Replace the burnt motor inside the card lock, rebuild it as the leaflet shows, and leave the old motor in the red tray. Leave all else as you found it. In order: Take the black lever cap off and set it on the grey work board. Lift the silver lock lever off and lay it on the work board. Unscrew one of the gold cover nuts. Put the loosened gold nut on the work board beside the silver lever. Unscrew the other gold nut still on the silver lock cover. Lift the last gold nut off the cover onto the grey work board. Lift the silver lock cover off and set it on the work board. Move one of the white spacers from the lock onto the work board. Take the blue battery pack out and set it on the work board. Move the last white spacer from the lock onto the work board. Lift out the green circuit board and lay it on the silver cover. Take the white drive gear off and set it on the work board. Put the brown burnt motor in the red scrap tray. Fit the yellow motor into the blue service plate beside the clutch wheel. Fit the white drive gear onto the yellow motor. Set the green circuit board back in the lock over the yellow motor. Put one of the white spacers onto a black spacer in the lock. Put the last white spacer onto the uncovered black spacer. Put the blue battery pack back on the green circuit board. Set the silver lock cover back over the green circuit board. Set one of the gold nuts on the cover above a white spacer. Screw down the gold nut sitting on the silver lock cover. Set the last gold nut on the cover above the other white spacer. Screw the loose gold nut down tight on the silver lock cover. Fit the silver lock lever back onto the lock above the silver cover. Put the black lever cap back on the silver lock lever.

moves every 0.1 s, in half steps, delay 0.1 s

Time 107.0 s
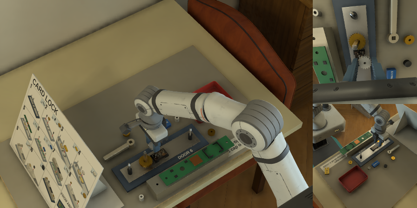C552 R481853480500600500445500583030e546754427

R463548581
R470556562
R480560542
R490544520
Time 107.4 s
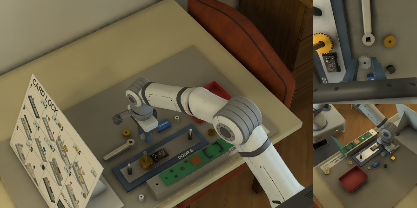C552 R475863493500600500445500584030e539763436

R497524505
R501508498
R501504498
hold
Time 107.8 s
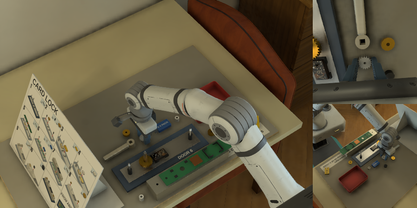C552 R474867494500600500445500584030e536767439

hold
R500502500500500500518
R500500500
hold
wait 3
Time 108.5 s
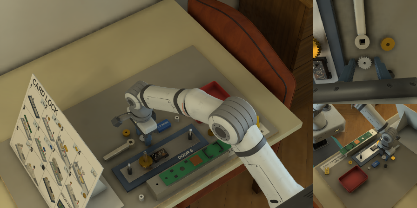C552 R474867494500600500445500584048e536767439

hold
hold
R501480498
R503460495
R514446478
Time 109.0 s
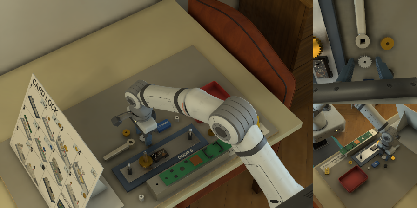C552 R474863494500600500445500584048e537765438

R531450455500500500496
R546464432
R556482419
R549494429
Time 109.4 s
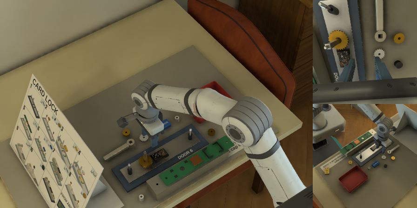C552 R481856484499600501445499584044e543757431

R534498450
R516500475
R505500492
hold
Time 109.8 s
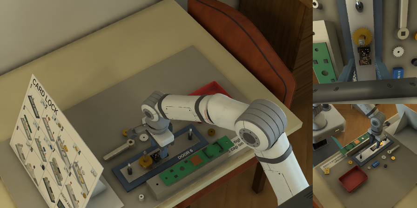C552 R487856475499600501445499584044e550750424

hold
R500512500
R500526500
R497532501498502499500
R497528501500502500474
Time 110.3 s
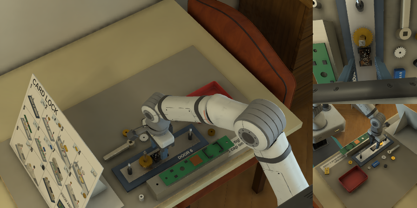C552 R487859475500600500445500584044e548752425

R500518500
R501510498
hold
hold
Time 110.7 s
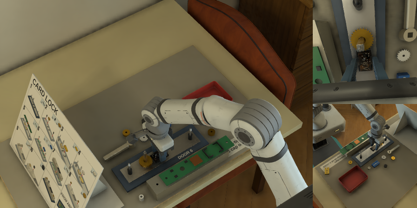C552 R487863475500600500446500584030e547752426

hold
hold
R500500500500500500492
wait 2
R500488500
R502474504
R514460519
